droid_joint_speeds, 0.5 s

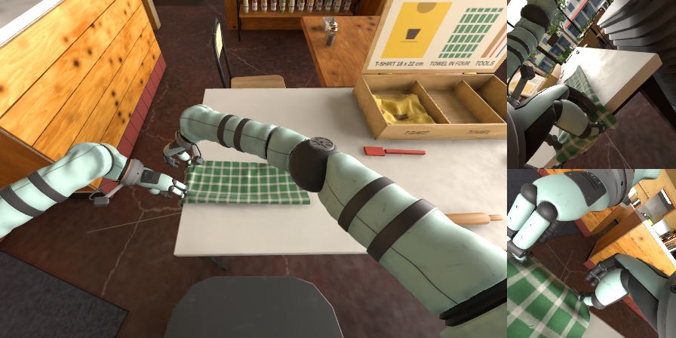R joints 89 -4 -71 41 106 -56 -18, 510 227 778, 0 0 -100, 7 100 0, 22, tips 12 22 104, 18 57 105, 3 57 105. L joints 29 69 -31 111 125 -69 -45, 404 225 777, 0 -15 -99, 0 99 -15, 22, tips 12 -22 105, 18 -57 105, 4 -56 105. Torso joints 179. Base. Head 0 46. Camera 179 3 1281, 53 0 -85, 0 -100 0

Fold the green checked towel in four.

[0.15, 0.17, -0.16, 0.30, 0.06, 0.05, 0.30, 0.25, 0.000, -0.028, 0.000, 0.000, 0.029, 0.000, 0.000, 0.029, 0.000, 0.01, 0.11, 0.06, 0.08, 0.10, -0.02, 0.05, 0.25, 0.000, 0.030, 0.000, 0.000, -0.029, 0.000, 0.000, -0.031, 0.000, 0.000, 0.000, 0.000, 0.000, 0.00, 0.00]
